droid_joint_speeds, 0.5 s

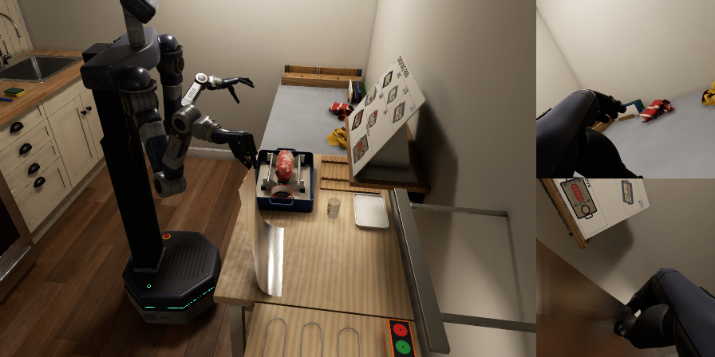R joints 55 45 -10 110 26 -79 -35, 491 -520 368, 46 -52 -72, 86 7 50, 0, tips 14 40 125, 17 52 126, 6 45 63, -10 43 56, -22 42 51. L joints 77 -3 -7 115 64 -62 -48, 384 470 176, 68 8 -73, -67 -34 -66, 96, tips 15 9 124, 21 -103 125, 4 -104 125, -12 -104 122, -27 -102 104. Torso joints 659. Base. Camera 558 -1430 961, -2 82 -57, 100 3 1

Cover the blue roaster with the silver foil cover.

[-0.05, 0.59, 0.07, -0.36, 0.55, -0.43, -0.18, 1.00, 0.000, 0.000, 0.000, 0.000, 0.000, 0.000, 0.000, 0.000, 0.000, 0.000, 0.000, 0.000, 0.000, 0.000, 0.000, 0.00, 0.00, 0.00, 0.00, 0.00, 0.00, 0.00, 0.00, 0.000, 0.000, 0.000, 0.000, 0.000, 0.000, 0.000, 0.000, 0.000, 0.000, 0.000, 0.000, 0.000, 0.000, 0.000, 0.000, 0.000, 0.000, 0.000]
